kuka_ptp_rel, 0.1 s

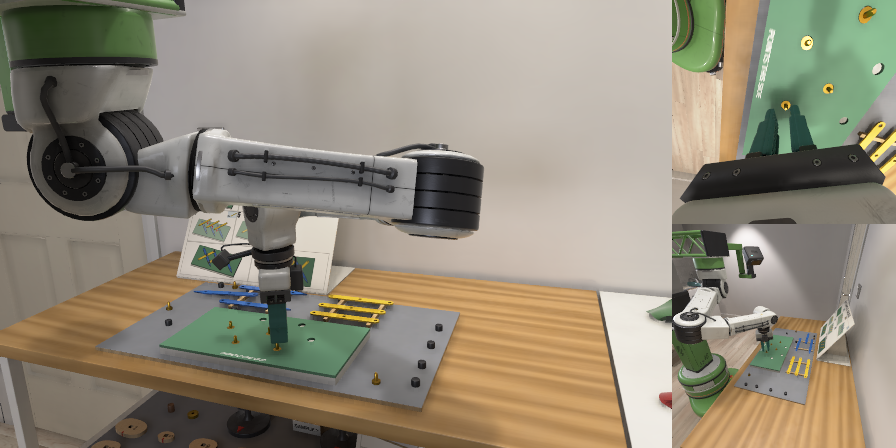R joints 67 83 -106 129 -106 82 -58, 622 -20 60, 0 0 -100, 85 53 0, 20. Torso joints 413. Base. Camera -76 -484 461, 87 43 -25, 44 -90 -4

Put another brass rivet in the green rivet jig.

PTP_REL {A1 2.65, A2 0.87, A3 -0.15, A4 -0.17, A5 0.51, A6 -0.70, A7 -8.49}
SET_torso({t1 1.1})
